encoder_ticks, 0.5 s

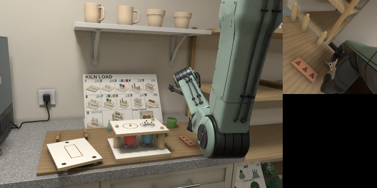R joints 71 2 110 -33 -95 60, 127 -459 85, 1 0 -100, -76 -65 -1, 28, tips 22 24 129, 22 89 131, 8 52 89, -14 49 79. Torso joints 825. Base. Camera 176 490 426, 21 -96 -20, -97 -22 4
2858,2073,3295,1669,968,2732,28,22,24,129,22,89,131,8,52,89,-14,49,79,825,0,0,2048

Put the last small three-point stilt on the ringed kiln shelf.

2934,2138,3132,1621,932,2948,28,22,23,129,22,89,130,8,52,89,-14,49,79,825,0,0,2048
